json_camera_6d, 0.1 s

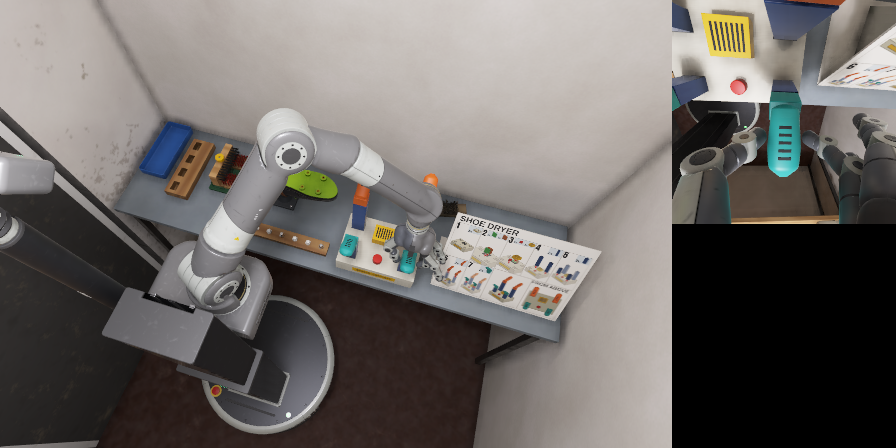R 219 109 1229, 1 59 81, 96 23 -18, 48, tips 0 -36 175, 30 98 175, 0 35 178, -30 98 175. Base. Camera 1368, -1 -44 -90
{"arm": {"position": [0.219, 0.109, 1.229], "rotation": [0.289, -0.778, 0.558, 0.957, 0.227, -0.180], "gripper": 0.048, "thumb": [0.000, -0.036, 0.175], "index": [0.030, 0.098, 0.175], "middle": [0.000, 0.035, 0.178], "ring": [-0.030, 0.098, 0.175]}, "base": [0.000, 0.000, 0.000]}

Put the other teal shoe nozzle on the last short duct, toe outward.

{"arm": {"position": [0.219, 0.106, 1.223], "rotation": [0.289, -0.778, 0.558, 0.957, 0.227, -0.180], "gripper": 0.055, "thumb": [0.000, -0.040, 0.175], "index": [0.030, 0.115, 0.165], "middle": [0.000, 0.038, 0.178], "ring": [-0.030, 0.118, 0.163]}, "base": [0.000, 0.000, 0.000]}
